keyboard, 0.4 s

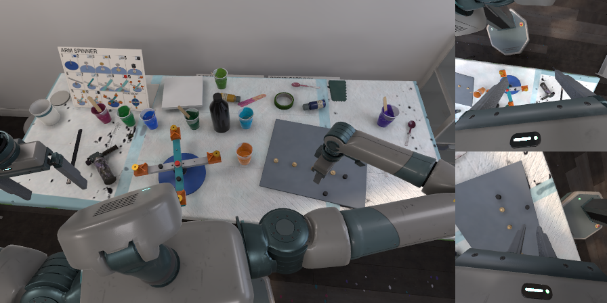R 272 948 446, -1 100 0, -66 0 -75, 30. L -471 613 277, 0 100 0, -98 0 -18, 128. Base. Camera 1098, -6 86 51, 100 7 0

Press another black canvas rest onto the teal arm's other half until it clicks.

R> d25 f68 s5
